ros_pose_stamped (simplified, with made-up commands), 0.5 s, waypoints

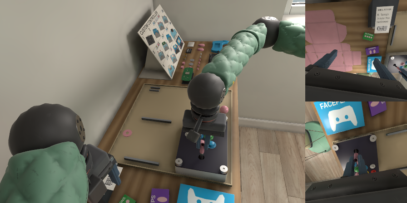R 644 76 920, 0 0 -100, 96 28 0, 12. L 742 394 1043, 0 0 -100, 0 -100 0, 110. Base. Camera 514 461 1447, 46 -61 -65, -84 -52 -11
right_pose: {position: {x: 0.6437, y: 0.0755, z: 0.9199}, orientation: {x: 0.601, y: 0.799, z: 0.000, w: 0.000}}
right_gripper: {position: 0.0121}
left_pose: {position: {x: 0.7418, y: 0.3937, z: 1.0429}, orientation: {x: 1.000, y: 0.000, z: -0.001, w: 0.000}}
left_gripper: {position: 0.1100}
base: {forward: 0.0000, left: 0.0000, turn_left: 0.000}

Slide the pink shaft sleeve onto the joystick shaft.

right_pose: {position: {x: 0.6434, y: 0.0762, z: 0.9109}, orientation: {x: 0.601, y: 0.799, z: 0.001, w: 0.000}}
right_gripper: {position: 0.0005}
left_pose: {position: {x: 0.7416, y: 0.3937, z: 1.0430}, orientation: {x: 1.000, y: 0.000, z: -0.001, w: 0.000}}
base: {forward: 0.0001, left: 0.0000, turn_left: 0.000}
